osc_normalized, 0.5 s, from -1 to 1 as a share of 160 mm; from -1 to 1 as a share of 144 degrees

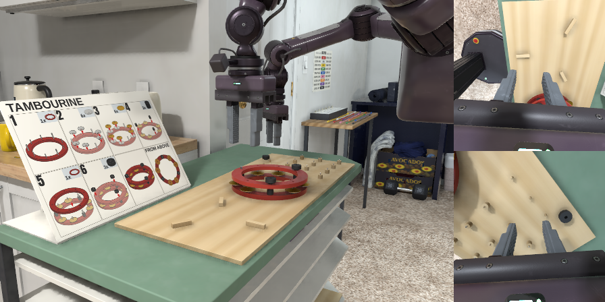R 548 -256 92, 0 1 -100, 79 -61 -1, 40. L 381 243 195, 0 0 -100, 99 -12 0, 40. Base. Camera 24 887 334, 51 -83 -22, -85 -52 0

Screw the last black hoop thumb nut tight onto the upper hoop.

[0.306, -0.321, -0.181, -0.003, 0.001, -0.014, 0.27, 0.000, 0.000, 0.000, 0.000, 0.000, 0.000, 0.28, 0.000, 0.000, 0.000]
